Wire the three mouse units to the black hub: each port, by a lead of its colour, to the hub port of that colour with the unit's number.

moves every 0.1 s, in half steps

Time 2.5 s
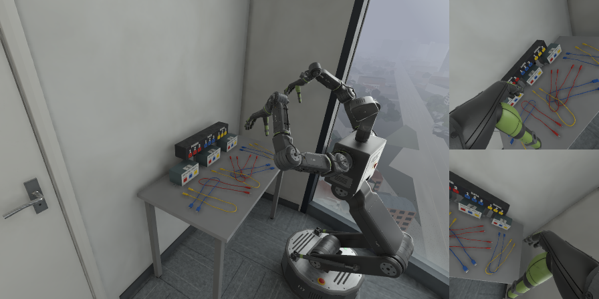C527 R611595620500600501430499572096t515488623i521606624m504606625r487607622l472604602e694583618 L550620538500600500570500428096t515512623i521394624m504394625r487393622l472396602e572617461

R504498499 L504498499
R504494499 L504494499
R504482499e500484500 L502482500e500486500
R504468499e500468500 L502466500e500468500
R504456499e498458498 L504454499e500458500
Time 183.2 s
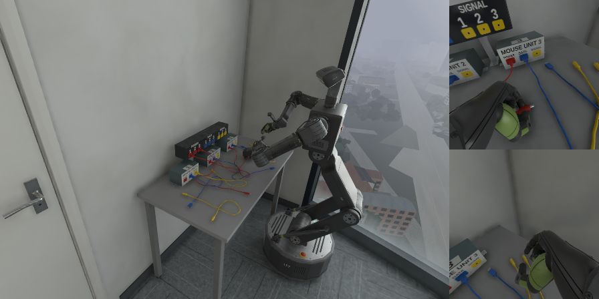C527 R578679674436576510516500599011t517529606i518565608m507544574r490540566l478539560e644612698 L555717636517591537590501456001t518466606i518442608m506457574r490459566l478461560e558658533

Lt500501499i500501499
Lt501497498i501504497m500500497r500500498l501500498
Lt501494497i501506496r500500497
Lt500493497m500500497l501500497
Lt500492497i501507497m500500497r500500497l501500497
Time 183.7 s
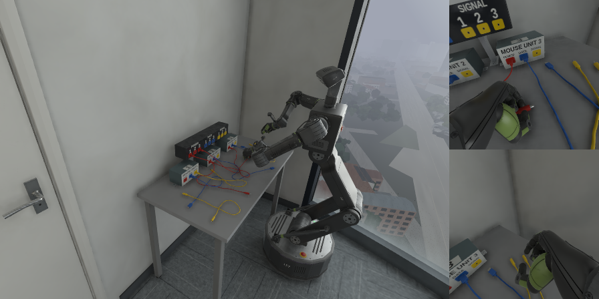C527 R578679674436576510516500599011t517529606i518565608m507544574r490540566l478539560e644612698 L555717636517591537590500456000t518465605i519443607m506457571r491459563l479461557e559658533

Lm500500497r500500497
Lm500500497l500500498
Li501507497m500500497r499500497l500500498
hold
L502496500m500500497r500500497l500499498
L502486500
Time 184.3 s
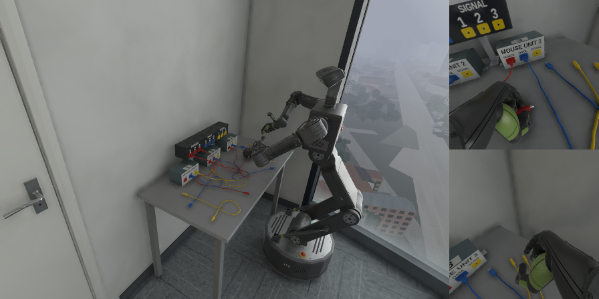C527 R578679674436576510516500599011t517529606i518565608m507544574r490540566l478539560e644612698 L555717636517592536590500456000t518465606i519444607m506456566r490460559l479460553e558658533

L502464502504500499500t501494497i501506497m500500497r500499498l500499498e489484495
L502440500510500497500t501496499i501504499m500499498e482476488
L502416498513500494500t501497499i501503499l500499499e481472478
L502400498517500492500t500497499r500498499e480468472
L500394498521502489500e480464472
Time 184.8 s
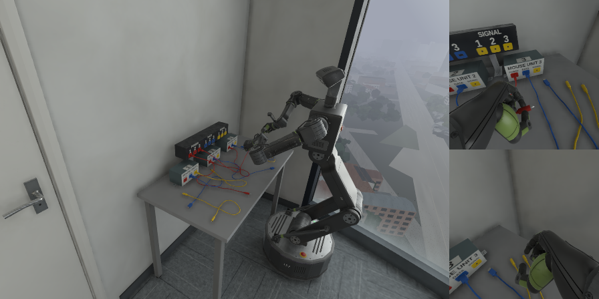C527 R578678674436576510516500599011t517529606i518565608m507544574r490540566l478539560e644612698 L556697637521586547590501457001t518465606i519443608m506456563r490458557l478459551e555652529

L500396498521502489500t500496498i500504498e482466472
L499394496521500489500t500497498i500503498e484468474
L495394493521496489500e486468474
L485400482517490490500m500500501r499500501
L472410472515482490500t501497499
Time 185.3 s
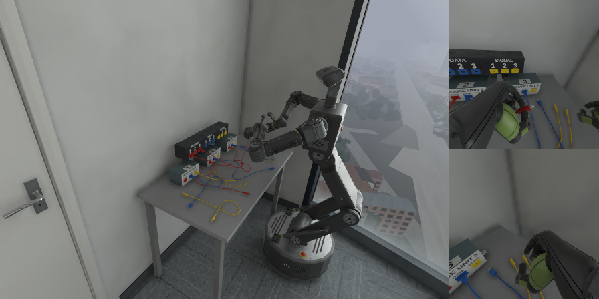C527 R578679674436576510516500599011t517529606i518565608m507544574r490540566l478539560e644612698 L553669635526573563592500462001t518465606i518443608m506456564r490457557l478459551e551643521

L456430458509474493500
L444452447503468495500
L441472441499466496500i501504498e501480462
L441490441495464497500t501495498m500500499r500500499e502484467
L440500444494464497500t500497499i500503499e503490475
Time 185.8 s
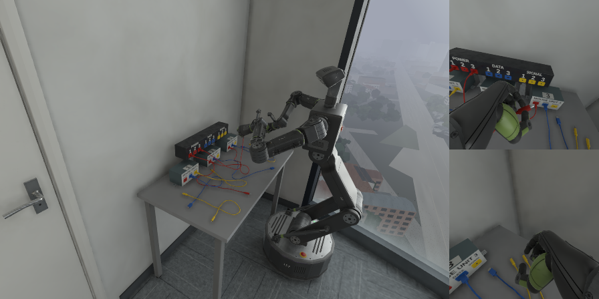C527 R578679674436576510516500599011t517529606i518565608m507544574r490540566l478539560e644612698 L538660620508572569600497492001t518465606i519443608m506456564r490457557l478459551e551638510

L442506445492464497500t500496498i500504498e503494479
L440508446492464497500t500497499i500503499e502492484
L440506446492464497500i501504498m500500501e502492484
L440506446491466495500i501503498e502494486
L442506445493466495500e501490492
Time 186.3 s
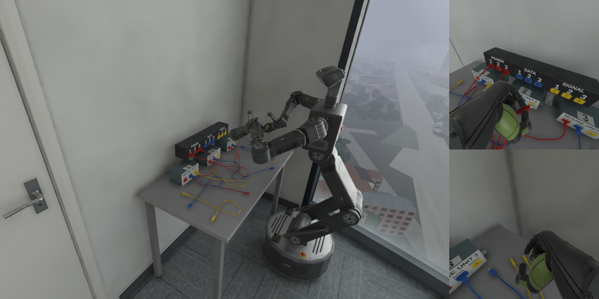C527 R578679674436576510516500599011t517529606i518565608m507544574r490540566l478539560e644612698 L521662604489577563596493525001t518465606i519443608m506456564r490457557l478459551e552636505

L442508443493464495500l500500501
L440506446493464495500
L440506446493464493500
L440506446495466493500
L440506446495466493500
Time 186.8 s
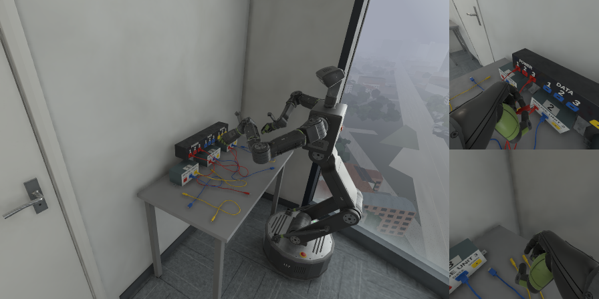C527 R578679674436576510516500599011t517529606i518565608m507544574r490540566l478539560e644612698 L504665588475581553582489556001t518465606i519443608m506456564r490457557l478459552e552634503

L440506446495464493500e496492503
L440504448497464494500e495490507
L440504448497466494500
L438508448497466492500
L435514452497466490500
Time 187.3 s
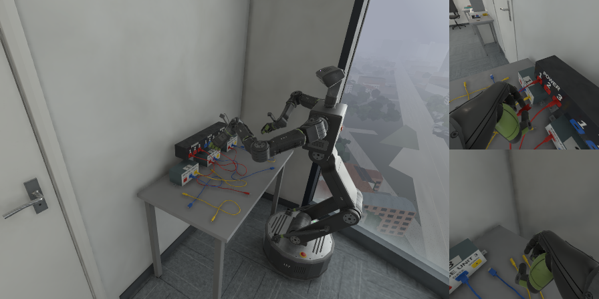C527 R578679674436576510516500599011t517529606i518565608m507544574r490540566l478539560e644612698 L486668572465585540558486580001t518465606i519443608m506456564r490457557l478459552e551633504

L436530473494474489500
L440544492492484489500t501496498i500504498
L451550511493494491500t501495498i500505498m500500499l501500499
L462548519495500493500t501494497
L476536517495502495500t501493497i501506497l500499499
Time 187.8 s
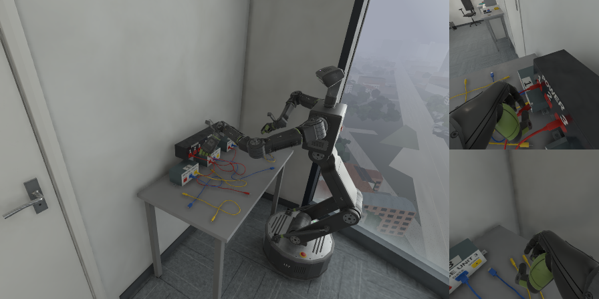C527 R578679674436577510516500599011t517529606i518565608m507544574r490540566l478539560e644612698 L472680571471590533548484586001t519465606i519444608m506456564r490457557l478459551e548635518

L488520512t501492496i502507496
L495506505t500493497i501506497m500499499r500499499
L500500500500500500500t500496498i501504498
hold
Lm500500501r500501501
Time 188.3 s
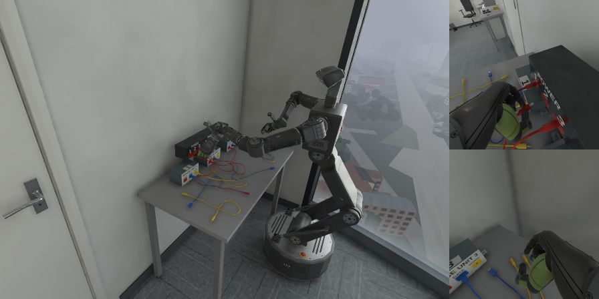C527 R578679674436576510516500599011t517529606i518565608m507544574r490540566l478539560e644612698 L471682572472590532548485586001t519465606i519444608m506455563r490457556l478458551e548636521

Lm500501501l501501501
hold
hold
hold
hold
L502496502
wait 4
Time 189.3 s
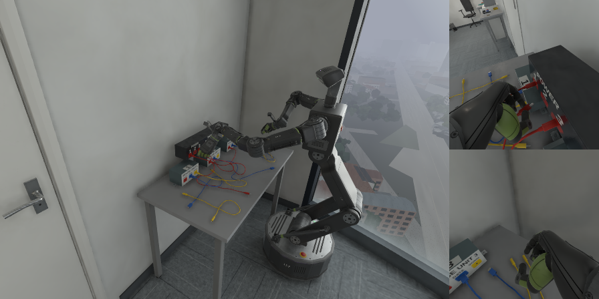C527 R578679674436576510516500599011t517529606i518565608m507544574r490540566l478539560e644612698 L471682573472590532549485586001t519465606i519444608m506455564r490458557l478459552e548636522

L498498500500504498500
L496498499497510496500
L492498499495516493500
L490498499495520491500
L492498501497518492500
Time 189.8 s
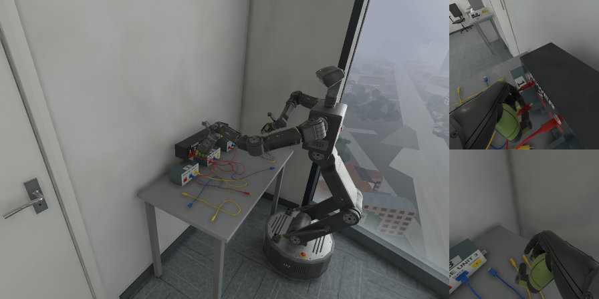C527 R578679674436576510516500599011t517529606i518565608m507544574r490540566l478539560e644612698 L469683573481593532558484580001t519465606i519444608m506455564r490458557l478459552e548635523

L496498499497512494500
L498498498
Le497492505
hold
hold
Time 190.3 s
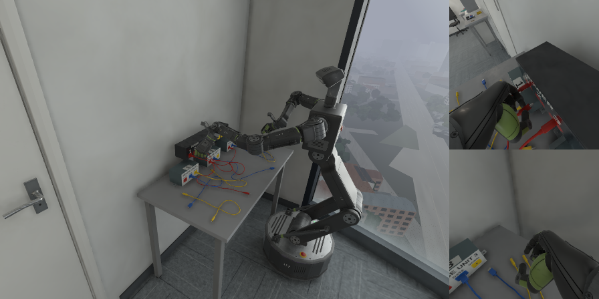C527 R578679674436577510516500599011t517529606i518565608m507544574r490540566l478539560e644612698 L468683573484593532561484578001t519465606i519444608m506455564r490458557l478459552e547633523

hold
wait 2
L497496505500502500500
L491496507
L488498512
L488498512500500498500
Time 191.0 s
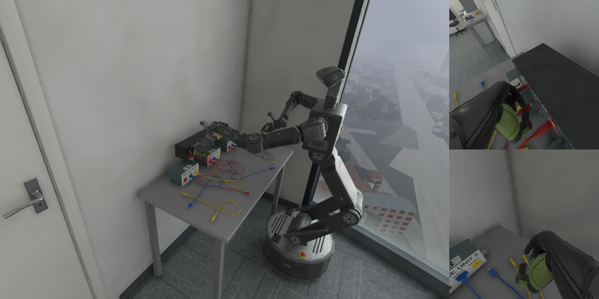C527 R578678674436576510516500599011t517529606i518565608m507544574r490540566l478539560e644612698 L466683574485593532561483577001t519465606i519444608m506455564r490458557l478459552e547633526

L487498508t499495498i500505498
L491498505t499496498i500504498
L494494501t500495498
Lt501494497i501505497r500499499
L498494502t501493497i501506497l500499499
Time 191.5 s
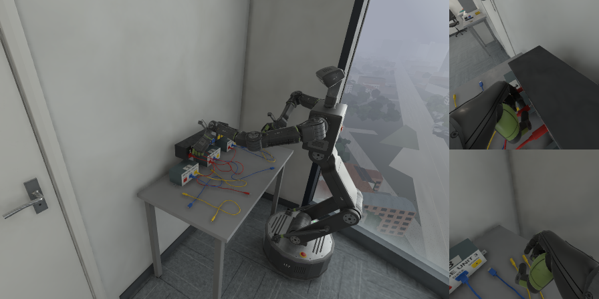C527 R578679674436576510516500599011t517529606i518565608m507544574r490540566l478539560e644612698 L464682575486594532561483577001t517466606i519444608m506456564r490457557l478459552e546632530

L500496502t501492496i501507496m500499499
Li502508495
Lt502491496i502509495
hold
L508496499
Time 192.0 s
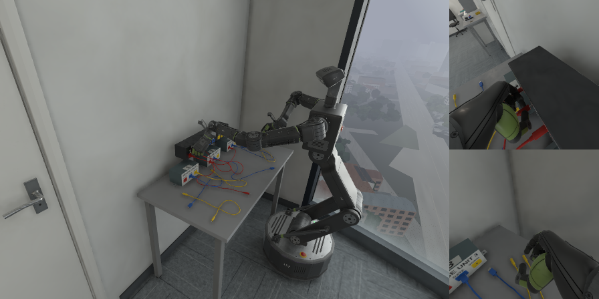C527 R578679674436576510516500599011t517529606i518565608m507544574r490540566l478539560e644612698 L464682575485594532561483578001t518465606i519444609m506455563r490457556l478458551e546632531

L514496496
L515496494500502500500
L515496492t501494497i501506496
L511496492t500496498i500504497
Lm500501501
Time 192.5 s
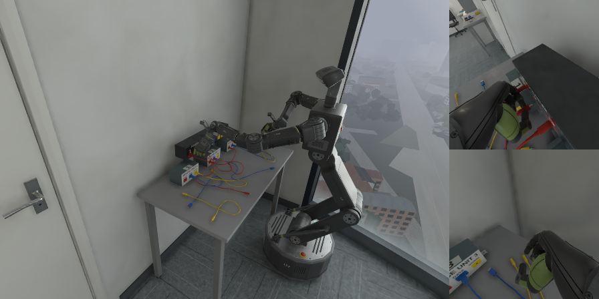C527 R578679674436576510516500599011t517529606i518565608m507544574r490540566l478539560e644612698 L467682574486594532561483577001t518465607i519444608m506455563r490457556l478458551e547633526

Ll501500501
L502498500r500501501
hold
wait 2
L496496503500502500500
L491494505500506500500
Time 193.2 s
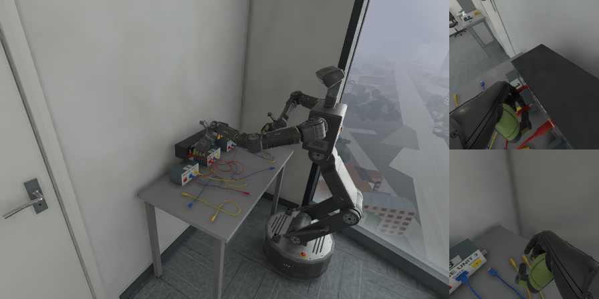C527 R578679674436576510516500599011t517529606i518565608m507544574r490540566l478539560e644612698 L466682574486594532562483576001t518465606i519444608m507456564r490458557l478458552e547632527

L489494508
L491496507
L495496505
L496494503t502495498m500500501
Lt502494497i501505497m500499500
